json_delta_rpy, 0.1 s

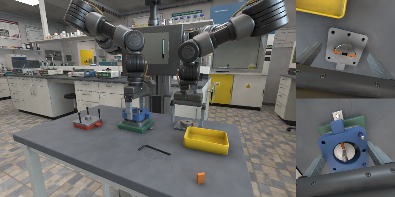R 414 16 60, 0 0 -100, 98 -17 0, 92. L 371 226 29, 0 0 -100, -17 -99 0, 110. Camera 987 234 267, -94 -27 -23, -27 96 0

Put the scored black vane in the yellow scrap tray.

{"right": {"position": {"x": 0.0, "y": -0.4, "z": 12.6}, "grip": 0.74}, "left": {"position": {"x": 0.6, "y": -6.0, "z": 14.1}, "rotation": {"roll": -0.1, "pitch": 0.0, "yaw": 2.3}, "grip": 0.63}}
